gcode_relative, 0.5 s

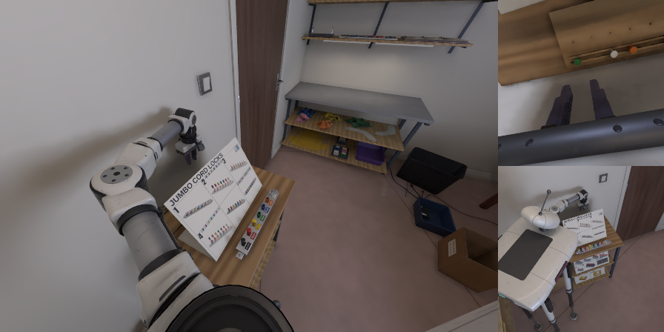R 917 88 173, 11 12 -99, -74 67 -1, 28. Base. Camera 251 -21 682, 72 -19 -66, -25 -97 0

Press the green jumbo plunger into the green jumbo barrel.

G91 G1 X13.8 Y5.5 Z-93.5 A-0.1 B0.4 C-0.5 S27.6
